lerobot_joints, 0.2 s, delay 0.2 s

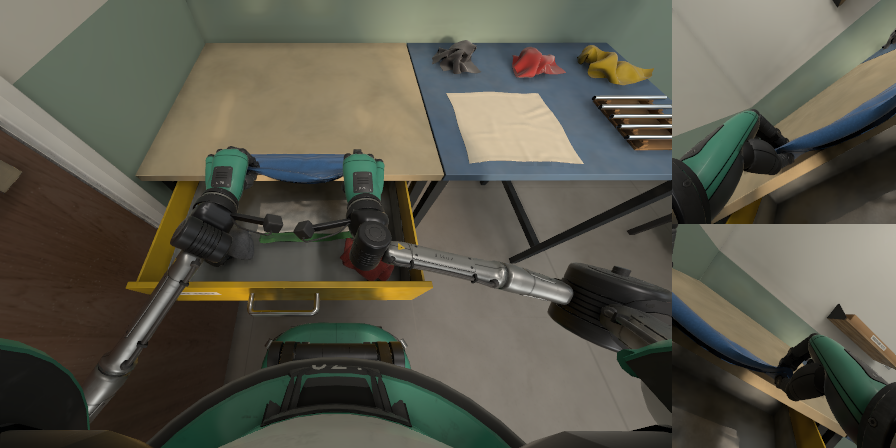R joints 44 36 -75 124 -38 -80 82, 499 -32 811, 67 1 -74, 74 1 67, 1, tips 16 41 123, 21 55 125, 4 58 125, -13 51 122, -28 53 109. L joints -6 29 -15 133 -29 -40 51, 508 186 815, 67 0 -74, -74 0 -67, 0, tips 15 -38 125, 21 -52 126, 4 -49 126, -13 -47 122, -28 -49 109. Torso joints 177. Base. Head 0 50. Camera 163 0 1201, 47 0 -88, 0 -100 0
{"right_j1.pos": 43.7, "right_j2.pos": 35.7, "right_j3.pos": -74.9, "right_j4.pos": 124.0, "right_j5.pos": -38.1, "right_j6.pos": -79.6, "right_j7.pos": 82.1, "right_grip.pos": 1, "right_thumb_x.pos": 15.9, "right_thumb_y.pos": 40.5, "right_thumb_z.pos": 123.3, "right_index_x.pos": 20.8, "right_index_y.pos": 55.0, "right_index_z.pos": 125.0, "right_middle_x.pos": 4.0, "right_middle_y.pos": 57.6, "right_middle_z.pos": 125.0, "right_ring_x.pos": -12.5, "right_ring_y.pos": 51.4, "right_ring_z.pos": 122.0, "right_little_x.pos": -27.9, "right_little_y.pos": 53.2, "right_little_z.pos": 109.4, "left_j1.pos": -6.3, "left_j2.pos": 29.5, "left_j3.pos": -14.7, "left_j4.pos": 132.8, "left_j5.pos": -29.2, "left_j6.pos": -39.6, "left_j7.pos": 51.0, "left_grip.pos": 0, "left_thumb_x.pos": 15.0, "left_thumb_y.pos": -37.6, "left_thumb_z.pos": 125.3, "left_index_x.pos": 20.8, "left_index_y.pos": -51.8, "left_index_z.pos": 126.1, "left_middle_x.pos": 4.2, "left_middle_y.pos": -49.2, "left_middle_z.pos": 125.9, "left_ring_x.pos": -12.6, "left_ring_y.pos": -47.1, "left_ring_z.pos": 121.6, "left_little_x.pos": -27.9, "left_little_y.pos": -49.3, "left_little_z.pos": 109.3, "t1.pos": 177.0, "forward.pos": 0.0, "left.pos": 0.0, "turn_left.pos": 0.0, "pan.pos": 0.1, "tilt.pos": 50.0}

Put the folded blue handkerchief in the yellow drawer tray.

{"right_j1.pos": 43.6, "right_j2.pos": 35.7, "right_j3.pos": -74.7, "right_j4.pos": 124.7, "right_j5.pos": -37.3, "right_j6.pos": -80.1, "right_j7.pos": 81.4, "right_grip.pos": 0, "right_thumb_x.pos": 16.0, "right_thumb_y.pos": 42.4, "right_thumb_z.pos": 122.6, "right_index_x.pos": 20.7, "right_index_y.pos": 53.4, "right_index_z.pos": 124.5, "right_middle_x.pos": 4.0, "right_middle_y.pos": 58.1, "right_middle_z.pos": 125.0, "right_ring_x.pos": -12.5, "right_ring_y.pos": 51.3, "right_ring_z.pos": 122.0, "right_little_x.pos": -27.8, "right_little_y.pos": 53.1, "right_little_z.pos": 109.4, "left_j1.pos": -6.4, "left_j2.pos": 30.0, "left_j3.pos": -14.7, "left_j4.pos": 133.4, "left_j5.pos": -28.3, "left_j6.pos": -40.5, "left_j7.pos": 50.5, "left_grip.pos": 0, "left_thumb_x.pos": 15.8, "left_thumb_y.pos": -48.2, "left_thumb_z.pos": 122.1, "left_index_x.pos": 20.4, "left_index_y.pos": -45.7, "left_index_z.pos": 124.0, "left_middle_x.pos": 3.9, "left_middle_y.pos": -46.1, "left_middle_z.pos": 124.0, "left_ring_x.pos": -12.6, "left_ring_y.pos": -47.3, "left_ring_z.pos": 121.6, "left_little_x.pos": -28.0, "left_little_y.pos": -49.7, "left_little_z.pos": 109.3, "t1.pos": 177.0, "forward.pos": 0.0, "left.pos": 0.0, "turn_left.pos": 0.0, "pan.pos": 0.1, "tilt.pos": 50.0}
